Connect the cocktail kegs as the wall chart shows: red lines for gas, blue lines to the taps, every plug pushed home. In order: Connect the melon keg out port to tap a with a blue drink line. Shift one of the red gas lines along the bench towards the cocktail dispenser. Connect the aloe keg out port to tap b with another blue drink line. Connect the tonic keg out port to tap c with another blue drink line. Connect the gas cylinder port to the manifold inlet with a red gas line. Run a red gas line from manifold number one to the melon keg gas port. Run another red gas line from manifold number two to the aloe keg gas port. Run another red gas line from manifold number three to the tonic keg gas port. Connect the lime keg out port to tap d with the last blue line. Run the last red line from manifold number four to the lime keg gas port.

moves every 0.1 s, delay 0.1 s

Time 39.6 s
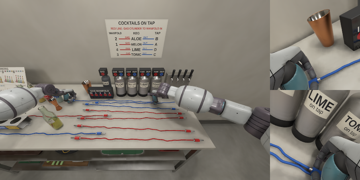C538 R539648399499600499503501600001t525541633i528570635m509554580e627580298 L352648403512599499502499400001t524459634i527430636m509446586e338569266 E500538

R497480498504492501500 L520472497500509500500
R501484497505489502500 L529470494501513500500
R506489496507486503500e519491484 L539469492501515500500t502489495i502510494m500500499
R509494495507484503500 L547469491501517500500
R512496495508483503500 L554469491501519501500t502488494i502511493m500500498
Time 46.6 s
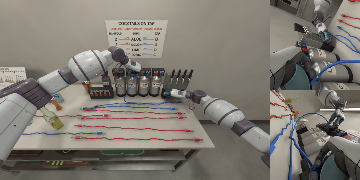C537 R569638411458564564416445500004t530539634i529570636m509556579e638602272 L496588417500583555400500500002t530460634i528429636m509444579e386562320 E500538

hold
R501500507 L500500505
R501500503 L500500501
R501500500 L499500499
R501500498 L499500497501500500500
R501499498
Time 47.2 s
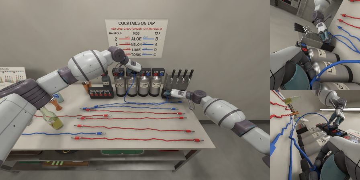C538 R569637410459564565416445501004t530539634i528570636m509556579e638602270 L496588416500583556400500500002t529460634i528429636m509444579e385562318 E500538

L500499498
hold
hold
R503494493t499511495i501490495 L500495496t499489495i501510494
R506489486t501500500i500499500e514490487 L500492494t501500500i500501500
R508482476500501500500t501500499i500500499 L499488491t500501500i501500500
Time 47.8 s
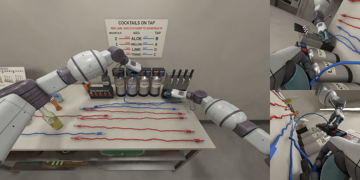C538 R569637408459564565416445501004t527540634i528571637m509556579e639601268 L496588415500583556400500500003t528460634i527429637m509444579e385561317 E500538

R507479467499501499500t501498500i500501500 L499485489500499499500i500499500
R504477461497501499500t498497500i499506500m500499504 L498487489500497499500t500502500i500497500m500500501
R500478456496502498500t497495500i498509500m500498509e530466466 L495490492499496499500t498504499i499493499m500501507
R494477451493504497500t497495499i498509499m500498509e533454465 L489493492498495498500t497506500i499491499m500500507
R487477448491505496500t498497499m500500507e530447468 L483493491498493497500t497504499m500500507e483495490
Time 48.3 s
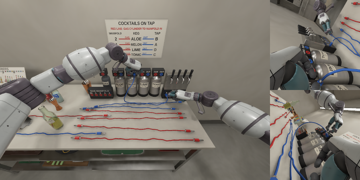C538 R571627390463568563415448507009t526536634i527577636m509554585e652590255 L495582411499583555400502495008t527463634i527424636m509445583e382560317 E500538

R481483457490506496500t498500500m500500505e521455481 L479497490498493498500t498501500m500500507e481497488
R478487471491506496500t499502500m500500504e511468493 L477497491498493498500t499499500m500501506e481498488
R478493479490505497500e506477501 L476502493497492497500e481502487
R478494483491505497500 L477502495498492497500m500500502e481502486
R477495486491506497500 L476501495498493497500e481500485
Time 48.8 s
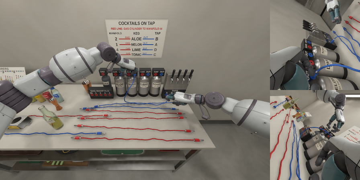C538 R562620371475580554413457524011t525536633i526581635m509554592e662569246 L483581406496586552402507482012t525465634i526419636m509446592e373559311 E500538

R476497489491506497500 L475503493498493497500i500501499
R475497492491506497500 L474503493498492497500
R474499494491506497500e494499519 L474503493498492498500
R471499495491507497500 L470504493498492497500
R461501496489509496500 L461507491497489496500
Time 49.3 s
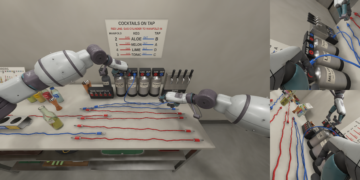C538 R549619366485589543415466540011t525536633i526581635m508554592e661564254 L470583402494588548406511468011t525465634i526420635m509445593e363560303 E500538

R450503496487512495500 L450511488496486495500
R442502498486514495500 L442512486495485494500
R438503498486515495500e458528561 L439514485495484494500e466499458
R435505498487516496500e450526563 L438517484495483494500e468497456
R434505499488516497500e443525562 L440517484495483494500e470497455
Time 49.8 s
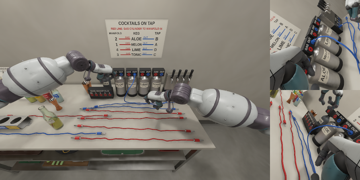C538 R523621363499598522425485564011t525536633i526581635m509554592e647576277 L442589395491592539419516444011t525465634i526420635m509445593e347561285 E500538

R433506499489516497500e437524559 L441517484496483494500e474496456
R433507499490516497500e432523554 L441520484495483494500e477495457
R432507499492516498500e429521548 L442520484495483494500
R433508498493516499500e428519541 L443520484495482494500
R435509498495516499500e429517535 L446520484495482494500
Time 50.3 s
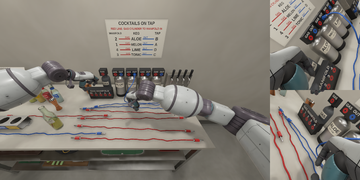C538 R489625362505600503447500585011t525536633i526581635m509554592e614588305 L412599386492596528442518421011t525465634i526420635m509445593e334559262 E500538

R438507498496517500500e430515528 L448519484496483494500
R443507498497516500500e434513521 L453519485496484494500
R447507497499515501500e439512515 L456518487496484495500
R453508497500514501500e445511510 L461518489496485495500
R458509497501514501500e449511507 L465517490496486495500
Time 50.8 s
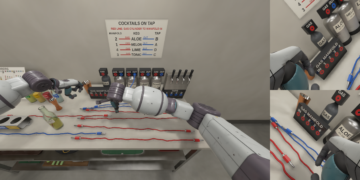C538 R459629361503600496473505596011t525536633i526581635m509554592e580595319 L387609379496598518471516406011t525465634i526420635m509445593e328555244 E500538

R463509498502513501500e455510504 L470516491496487496500
R468510498502512501500e460510501 L473516492497488496500
R476512498502511501500e470509498 L481516494497490497500
R484516498503509501500 L487518496498492498500
R492516499 L494517498499495499500
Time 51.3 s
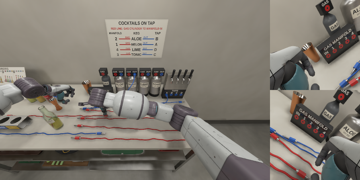C538 R442634360501600497496503600011t525536633i526581635m509554592e558600320 L373618374500599512492512401011t525465634i526420635m509445593e326553237 E500538

R498514500501502500500 L498514499499497499500
R500508500 L500507500
hold
L500500500
hold
R500501500t500498500i500502500
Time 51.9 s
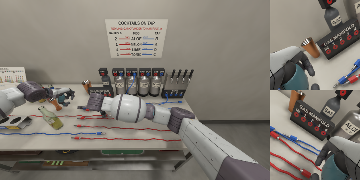C538 R441638360500600499499501600011t525536633i526581635m509554592e555603319 L372623374501599511496511401011t525465634i526420635m509445593e326554237 E500538

R496508499500501501500
R491515498
R491520498
R494520499e497506496
R498517500e500505497
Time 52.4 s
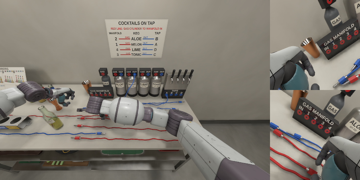C538 R438645360500600499500501600014t524534633i526583635m508554592e553606317 L372623374501599511496511401011t525465634i526420635m509445593e326554238 E500538

R500512500m500500501e501504498
R501508500e501503498
hold
hold
hold
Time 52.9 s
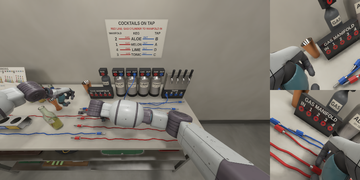C538 R438649360500600499500501600014t524534633i526583635m508554593e552608316 L372623374501599511496511401011t525465634i526420635m509445593e326554238 E500538

Rt500501500i500498500
Rt500505500i501495500
hold
Ri500495500
Ri500495500
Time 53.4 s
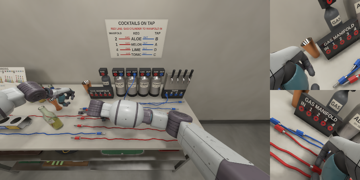C538 R438649360500600499500501600008t525538633i527578635m508554593e553608316 L372623374501599511496511401011t525465634i526420635m509445593e326554238 E500538

Ri500495500
Rt500501500i501495500
Rt500503500i501495500
Rt500504500i501495500
Rt500502499i500498499
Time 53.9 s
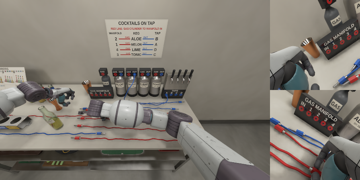C538 R438649360500600499500501600002t525540634i527571636m509554593e553608316 L372623374501599511496511401011t525465634i526420635m509445593e326554238 E500538

Rt501509495i502492494m500500497
Rt502516491i503485490m500499496
Rt502519490i503483489m500499496
Rt502519491i502482490m500500496
Rm500500496
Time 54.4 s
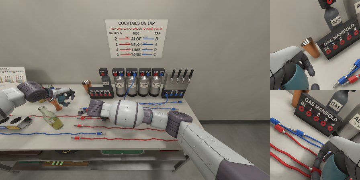C538 R438649360500600499500501600000t525541633i529571635m509553589e553608316 L372623374501599511496511401011t525465634i526420635m509445593e326554238 E500538

Ri502482489m500500496
Rt502519490m500500496
R500499500
R504493500m500500496
R510485500
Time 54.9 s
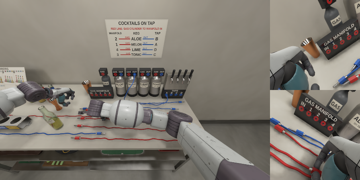C538 R438649360500600499500501600000t524541633i527570636m509554583e553608316 L372623374501599511496511401011t525465634i526420635m509445593e326554238 E500538

R521482501 L501500500
R532483501m500502498e530493502 L502500500
R544488501e542494499 L503500500
R551491501e549495495 L505500500
R555496500e552497490 L506501500
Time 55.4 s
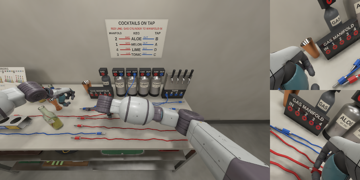C538 R454641360499600500500500600001t524541633i527570636m509555579e565605317 L373623374501599511496511401011t525465634i526420635m509445593e326554238 E500538

R556497500e553496487 L507501500
R556499500499501500500e553495485 L508502500
R556499500499502500500e552494483 L509502500
R556500500499502500500e550493480 L510503500
R557500501500503500500e549492478 L510503501
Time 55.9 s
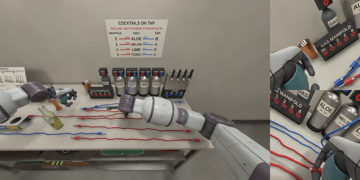C538 R483640360499600499501501600001t524541633i527570636m509555579e593603310 L377624374501599511496511401011t525465634i526420635m509445593e326555239 E500538

R557501500500503500500e548491476 L510504500
R556501498499504499500e546491475 L511505500
R556499497499505499500e543489473 L512505500
R556500496500507500500e542488471 L512507500
R556501493500508500500e541488469 L513509500
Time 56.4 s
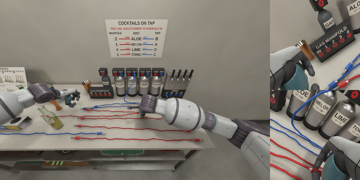C538 R512640359499600499508501600001t524541633i527570636m509555579e618598297 L383626374501599511496511401011t525465634i526420635m509445593e327557241 E500538

R555501491499508500500e539487468 L513510500
R554500488499508500500e537485467 L513510500
R553502484499509499500e536484466 L512511500
R551502482500508499500 L512512500
R548502482500507500500 L511511501
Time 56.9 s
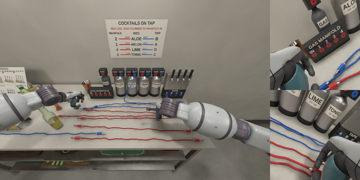C538 R543641352499600499524501597001t524541633i527570636m509555579e642589275 L390632374501599511496511401011t525465634i526420635m509445593e328561245 E500538

R542504482499505500500 L509512500
R538505484499504500500 L507511500
R532508486 L505509500
R527511488500501499500e516485476 L504507501
R520513491e511489483 L503504500
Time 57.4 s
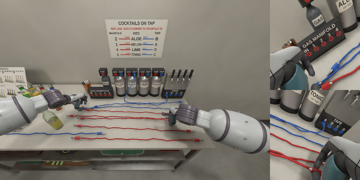C538 R561644345499600499530502595001t524541633i527570636m509555579e653583261 L393637374501599510496511401011t525465634i526420635m509445593e329563247 E500538

R514514494e508493487 L501503500
R509513496 L500502500
R506509498 L500500501501500501500
hold
L500500500500500500500
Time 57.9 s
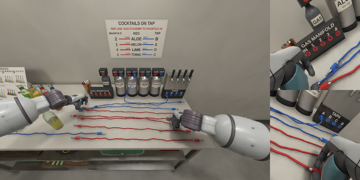C538 R567650342499600499530501595001t524541633i527570636m509555579e656579255 L394638375500599511496511401011t525465634i526420635m509445593e330564248 E500538

hold
hold
L505506499t499501499i499498500
L509512499500501500500
L509517499i500498500
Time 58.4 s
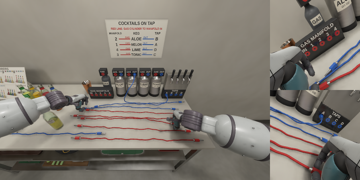C538 R567650342499600499530501595001t524541633i527570636m509555579e656579255 L395640374501599511496511401012t524465633i526419635m509445593e330565248 E500538

L506517500t500501500
L504517499
L502515499
L500511500
L500507501
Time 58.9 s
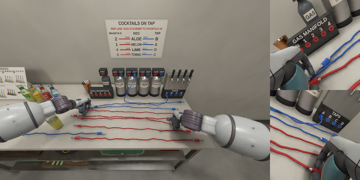C538 R567650342499600499530501595001t524541633i527570636m509555579e656579255 L397648374501599511495511401014t524466633i526417635m509445593e331569250 E500538

L500504500
hold
hold
hold
Lt500497500i500503500
Lt500495500i500505500
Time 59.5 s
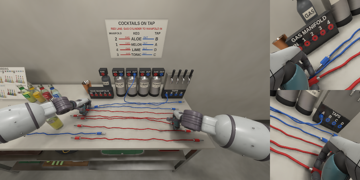C538 R567650342499600499530501595001t524541633i527570636m509555579e656579255 L397649374501599511495511401014t524466633i526417635m509445593e332569250 E500538

hold
Li500504500
Li500504500
Lt500499500i500504500
Lt500498500i500504500
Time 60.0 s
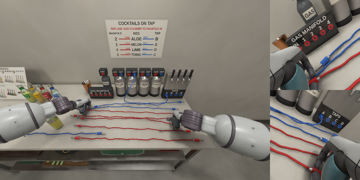C538 R567650342499600499530501595001t524541633i527570636m509555579e656579255 L397649374501599511495511401006t524461633i526424635m509445593e332569250 E500538

Lt500501500i500504500
Lt500502500i500505500
Li501505500
Li500505500
R500501500 Li500505500
